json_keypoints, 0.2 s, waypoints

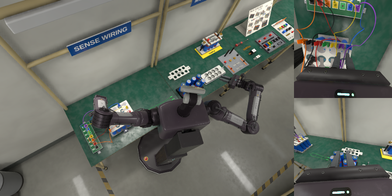R 348 -466 375, 66 67 -34, 71 -70 0, 18. L 263 511 194, 2 -3 -100, 91 41 1, 16. Base. Camera -260 349 1560, 40 -14 -91, -19 -98 7
{"right": {"points": [268.0, -545.9, 416.1, 334.1, -452.7, 374.9, 361.0, -479.5, 375.1]}, "left": {"points": [261.1, 513.7, 314.4, 279.7, 518.0, 194.5, 246.8, 503.2, 194.3]}, "base": [0.0, 0.0, 0.000]}

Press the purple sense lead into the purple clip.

{"right": {"points": [267.6, -546.6, 415.9, 333.7, -453.4, 374.7, 360.6, -480.1, 374.9]}, "left": {"points": [253.1, 526.3, 328.8, 278.7, 521.1, 210.1, 246.8, 498.5, 210.6]}, "base": [0.0, -0.1, 0.000]}
